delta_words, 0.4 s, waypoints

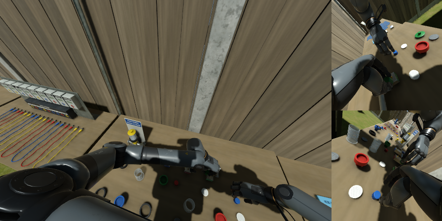R 382 711 109, 0 100 1, -88 0 48, 37, tips 17 20 124, 26 73 125, 6 74 124, -15 74 121. L 233 677 216, 0 100 -2, -97 0 25, 16, tips 16 -30 123, 25 -60 124, 6 -64 126, -13 -55 121. Base. Camera 775, 0 68 73, 100 0 0

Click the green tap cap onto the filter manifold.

R right 0 open 1t500500500i500500500m500500500r500500500 L right 27 down 10 near 6 cw 2 tipright 1 close 15t504472489i499515494m500514494r500500500 B500500500
